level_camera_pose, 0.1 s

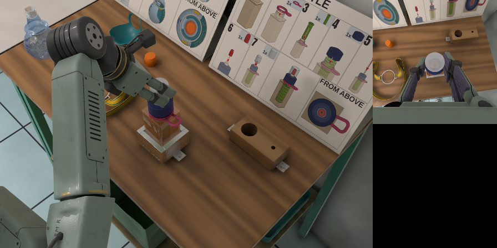R -61 661 586, 45 82 34, 60 0 -80, 38. Camera 863, 0 80 60, 100 0 0
R485665396545582534560500420038

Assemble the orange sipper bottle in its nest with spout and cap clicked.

R485667396545582534560500420026
